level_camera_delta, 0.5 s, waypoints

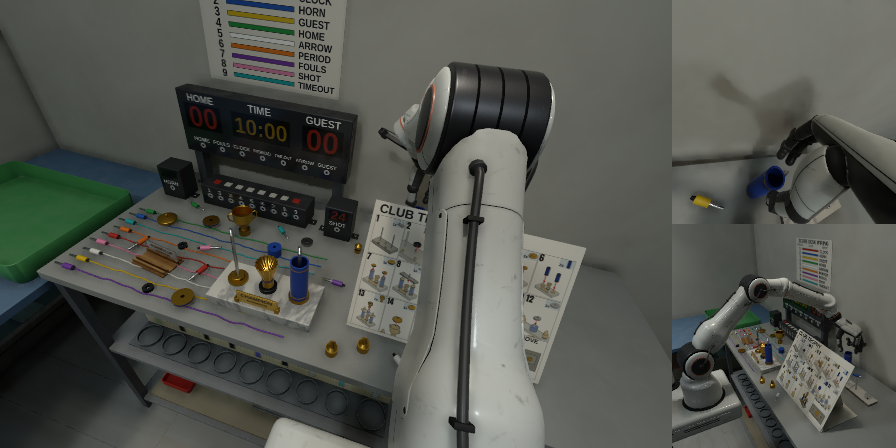R 297 501 759, 0 100 -1, 82 1 57, 55, tips 21 28 177, 34 104 178, 9 104 178, -14 57 94, -30 55 85. Base. Camera 634, 5 62 78, 100 -8 0

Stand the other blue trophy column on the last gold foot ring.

R500530500501500500501t500499500i500500500m500500500r500501499l500500500
